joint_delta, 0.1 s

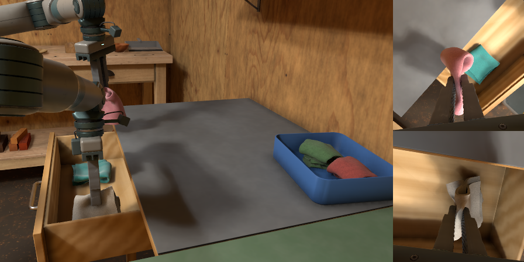R joints 95 29 -111 105 -93 80 76, 577 -166 734, 0 -17 -99, -1 -99 17, 11. L joints 101 26 -88 96 94 -99 30, 629 117 935, 8 10 -99, -64 -76 -13, 12. Torso joints 566. Base. Camera 566 -939 1203, 31 88 -35, 95 -32 3

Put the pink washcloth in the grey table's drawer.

R500500500500500500500498 L494517503570513499614497 B500500500
